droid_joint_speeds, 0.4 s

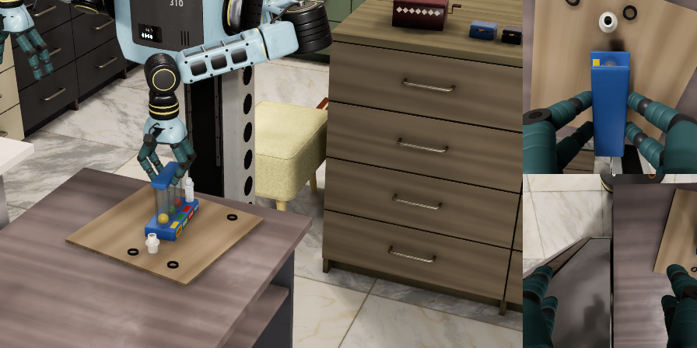R joints 125 35 -105 88 118 -96 -39, 479 -151 319, 0 0 -100, 0 100 0, 112, tips 19 -66 131, 19 66 131, -19 66 131, -19 -67 131. L joints 108 46 -114 104 -80 77 -29, 470 192 133, 1 0 -100, 12 -99 0, 27, tips 19 22 130, 19 -22 130, -19 -22 131, -19 21 130. Torso joints 583. Base. Camera 1844 1011 979, -81 -36 -47, -40 91 0

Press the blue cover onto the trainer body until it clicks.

[0.01, 0.01, 0.00, 0.02, 0.00, 0.00, 0.01, 0.00, 0.000, 0.000, 0.000, 0.000, 0.000, 0.000, 0.000, 0.000, 0.000, 0.000, 0.000, 0.000, 0.06, 0.02, 0.04, 0.02, 0.05, 0.07, 0.00, 0.89, 0.000, 0.000, 0.000, 0.000, 0.000, 0.000, 0.000, 0.000, 0.000, 0.000, 0.000, 0.000, 0.000, 0.000, 0.000, 0.000]
